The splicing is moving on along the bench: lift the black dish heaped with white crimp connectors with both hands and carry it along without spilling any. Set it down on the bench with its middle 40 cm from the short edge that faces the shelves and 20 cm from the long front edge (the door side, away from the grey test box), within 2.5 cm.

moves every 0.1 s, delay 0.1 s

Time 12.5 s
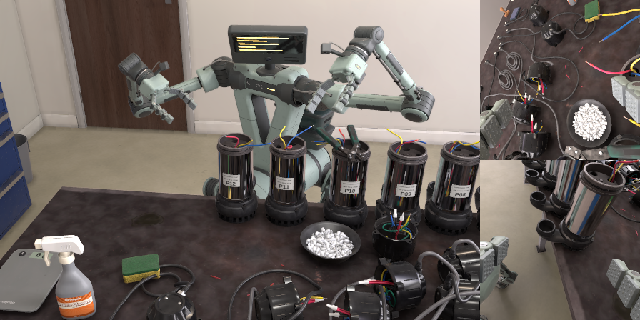C530 R453666619571554456449498414116e402692705 L549633545445564446461537584116e634656605

hold
R500497500 L500497500
R500491500e500491500 L500491500e500490500
R500482500e500482500 L500483500e500484499
R500476500e500477500 L500477500e500477501
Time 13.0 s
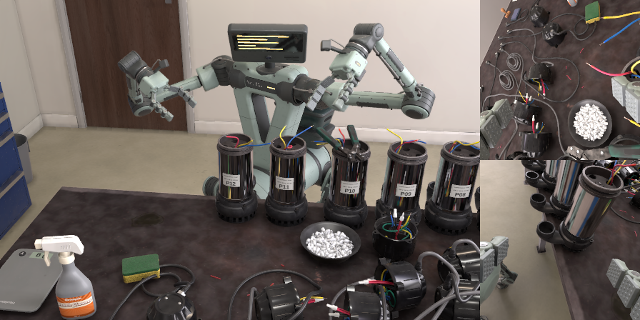C530 R453661619572554456449498414116e402688705 L549628545445564446461537584116e634651605

R500476500e500477499 L500475500e501473503
R500476500e500477499 L500475500e501474502
R500477500e500478500 L500477500e500477501
R500482500e500481501 L500482500e499483498
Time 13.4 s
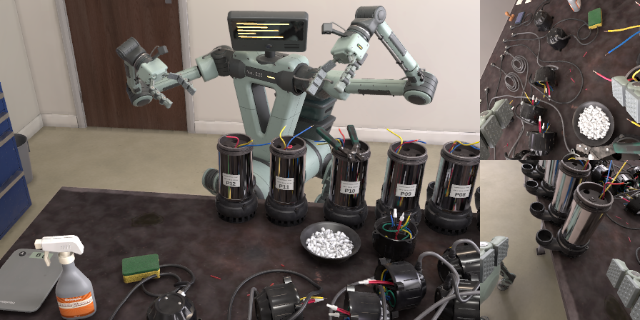C530 R453650619571554456449498414116e402678704 L549617545445564446461537584116e634640606

R500489500e500486503 L500489500e498493495
hold
hold
hold
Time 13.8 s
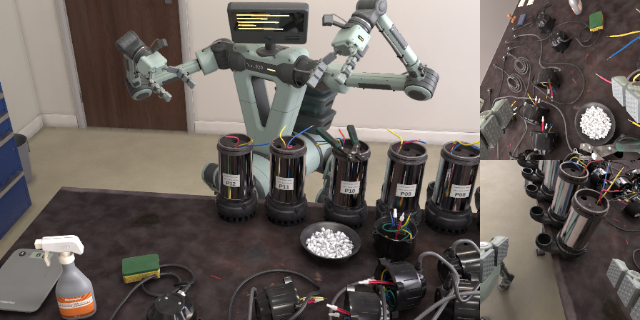C530 R453648619571555456449498414116e402674705 L549615545445564446461537584116e634638605

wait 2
R500500500
L500501499
L501502498501500500500
L502504497502499501500
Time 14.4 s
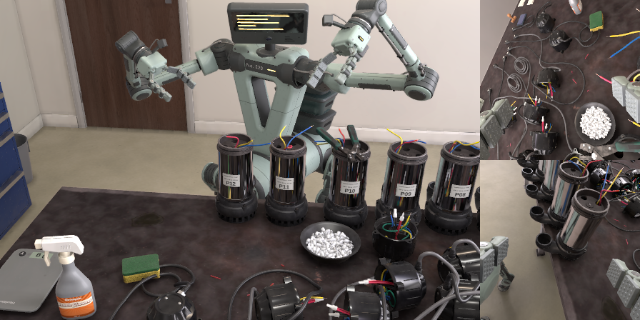C530 R453647619572554456449498414116e402674705 L549615544445564446461537584116e634638605

L502505496503499501500e501503500
L503507494504499502500e502500502
L504508493505498502500
L504510492506498502500e500504499
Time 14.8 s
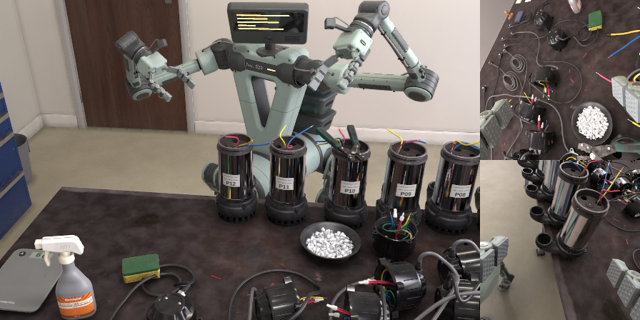C530 R453647619571554456449498414116e402674706 L551618542445566449459532585116e634640605

L504513491506498502500e500505499
L504514491506497502500e500505499
L504515490507497502500e500504499
L504516489508497503500e500503499
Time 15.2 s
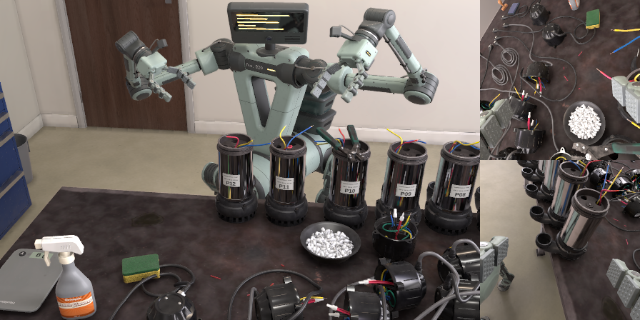C530 R453647619571554456449498414116e402674705 L552623539444568453455523586116e634641604

L504518488509497503500e500504499
L504519488509497503500e500504498
L503521488510497503500e499506497
L503522488510497503500e498506496
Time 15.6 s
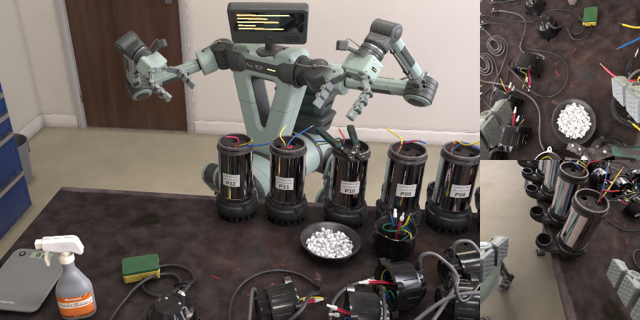C530 R453647619571554456449498414116e402674705 L554632533442572461450507586116e633644603

L502523488510497502500e498505496
L502523489510496502500e498505495
L501523489510496502500e496505495
L500523489510496502500e496505495
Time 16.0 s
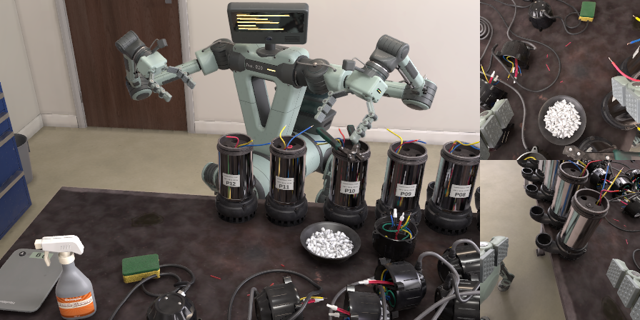C530 R453647619571554456449498414116e402674705 L555642528441575470446491583116e632646601

L500524489510496502500
L501524490510496501500
L501523490509496501500e495503495
Re499499501 L500522490509496500500e496499496
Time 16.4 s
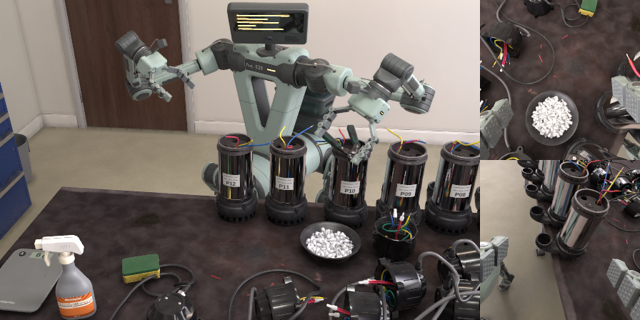C530 R453647619571554456449498414116e402674705 L555653523440577478442477578116e630648599

L501521491509496500500e494501494
L502519492508496500500e494504494
L503521492508495499500
L504518492507495499500
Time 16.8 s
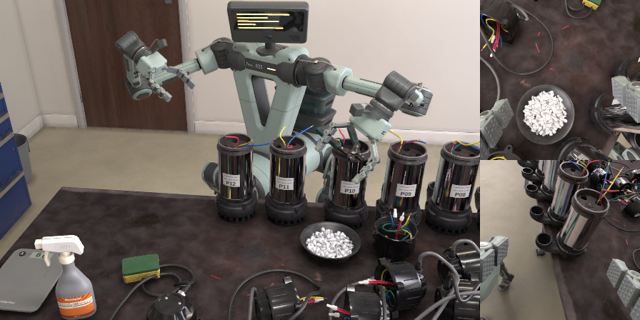C530 R453647619571554456449498414116e402674706 L556662519441579485437466570116e627649596

L505516492507495499500
L506515492506495499500
L506514493505495498500
L507513494505495498500
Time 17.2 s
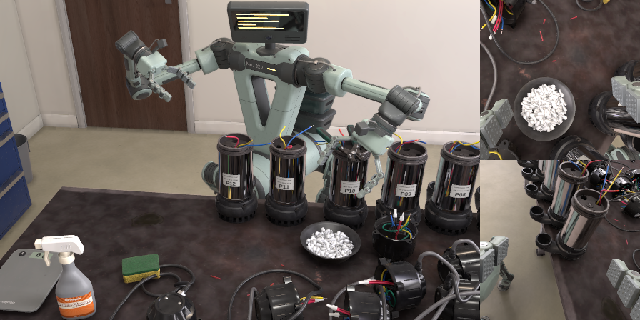C530 R453647619571554456449498414116e402674706 L558669515443582489432460561116e625651594

L508511494505496498500
L509510494504496498500
L508508494503495499500
L509508495503495499500
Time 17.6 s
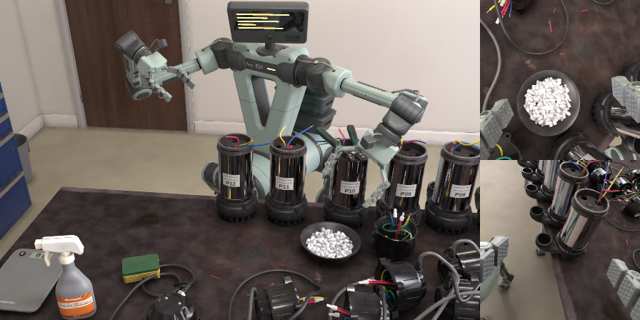C530 R453647619571554456449498414116e402674706 L562674513446584491427458553116e623652593

Re499500500 L508507496503496498500e507464507
Re499500500 L508505496503497498500e506462507
L513505496503495499500e507465508
L520507495
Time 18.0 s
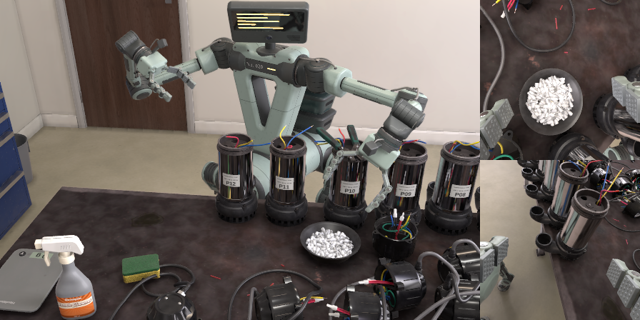C530 R453648619572554456449498414116e402674706 L561676512447585492425458551116e623649592

R500499500 L524506495503493499500
L524507496503493499500
hold
hold
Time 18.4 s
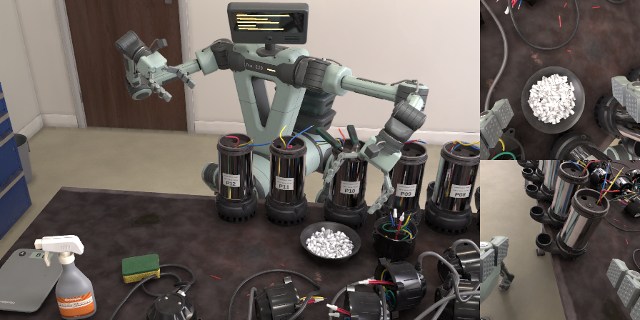C530 R453647619572554456449498414116e401674706 L565677510449585492422458547116e625643594

hold
L500501500
hold
R500500500500500500460 L500500500500500499460
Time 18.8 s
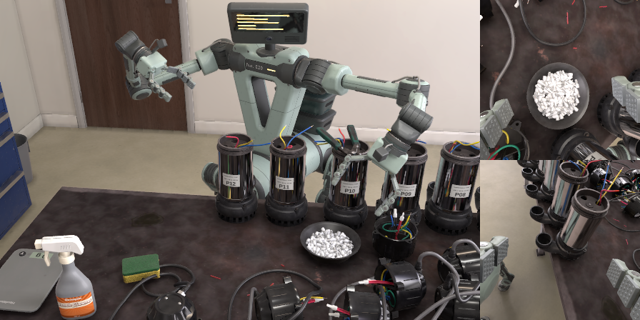C530 R453647619572554456449498414116e401674706 L568678510449586492421457545116e625642595

R500500500502501498460 L501504500501500499460
R500500500505502497460 L501510500501501499460
R500500499508504495500 L503518499501503499500
R501501498510505493460 L504524499502504498500
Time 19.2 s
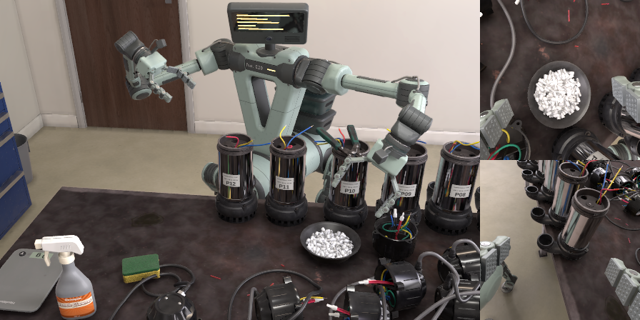C530 R453647619572554457447503415109e401674706 L568680510450586493421458545116e625642594

R500503496512506492460 L503526500503505496460
R499504493512507492460 L503526500504506495460
R500505491512507492460 L503522500504506494460
R501507488512507493466 L503519500503506494460e486499488
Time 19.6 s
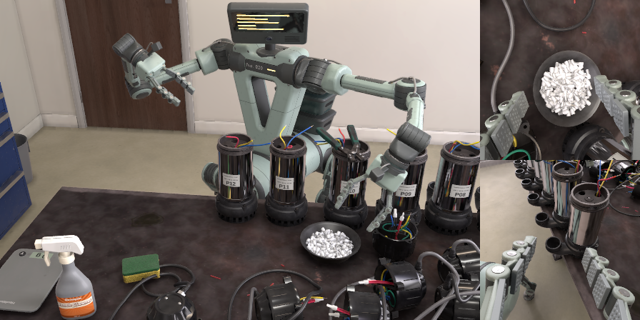C530 R452648617574553460441523422054e402673704 L569691510454589501423460549077e621641591

R500508484512507493500 L503516500503507493460e485500489
R500510481512507494500 L503514500504507493472
R501512479512507494500 L501511500504507493500
R501514476512508495500 L501509500504506493500
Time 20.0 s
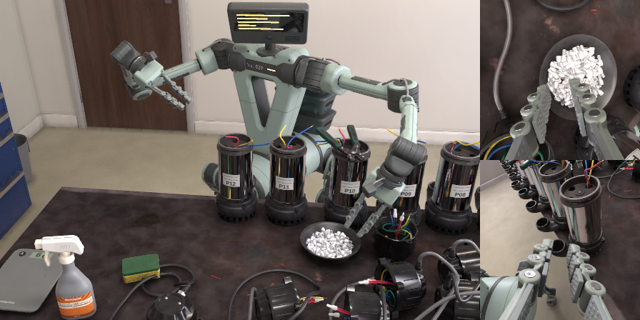C530 R453653609576553462437546437020e403672699 L571699510465593512425465555020e612640585

R501516474512508496500 L501508500503506494500
R502516474510507496500 L501507500503505495500
R502513478507506498500 L501504500502503496500
R502509485505504499500 L500502500501502497500
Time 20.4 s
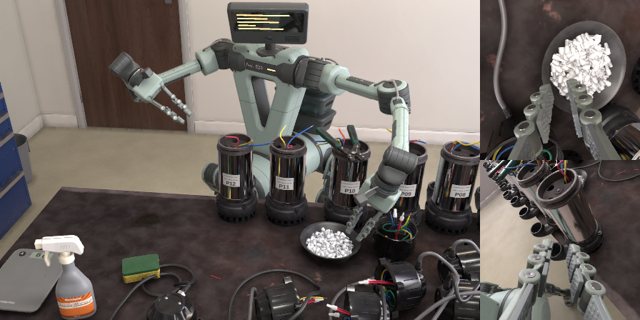C530 R454660598576554463435559453020e406671692 L571702510474595519427468560020e605639581

R501504493 L500501500
R500502497500501500500
R499500500500501500500 L500500500500500500500
R500500501
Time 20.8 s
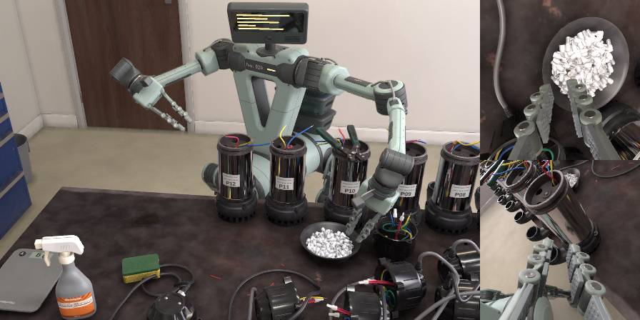C530 R454661594575555463434561457020e407671690 L571703510476595520427469561020e604639581

hold
hold
Le498495499
hold
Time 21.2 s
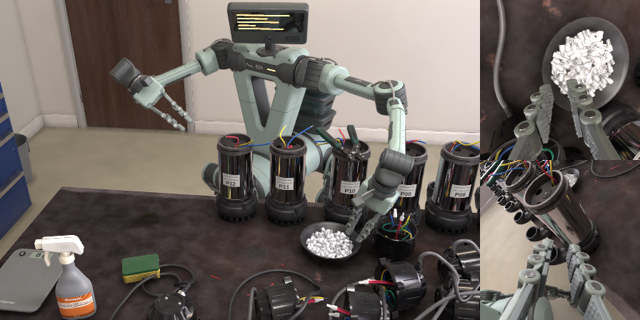C530 R454661595575555463434561457020e406671690 L571703510476595520427469561020e604638581

Le498492501
Le496489500
hold
Le497495499
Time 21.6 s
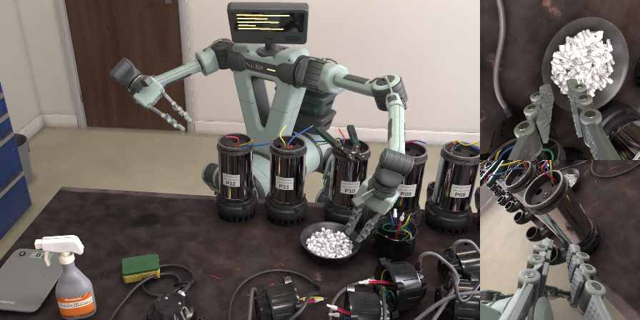C530 R454661595575555463434561457020e406671690 L571703510476595520427469561020e603635581

hold
hold
L502505499
L504511499
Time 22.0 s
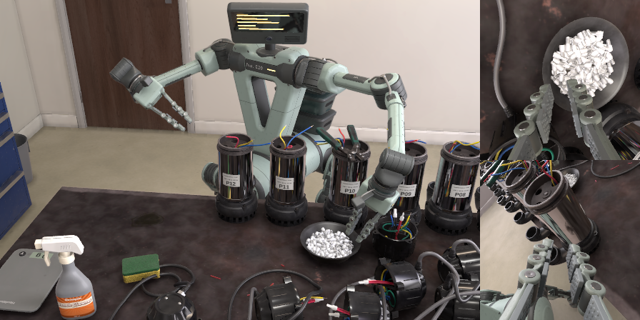C530 R454661595575555463434561457020e406671690 L571703510476595520427469561020e602634581

L505516499e502511498
L504519499e502514498
L503520500e502514498
L501519500e502513499
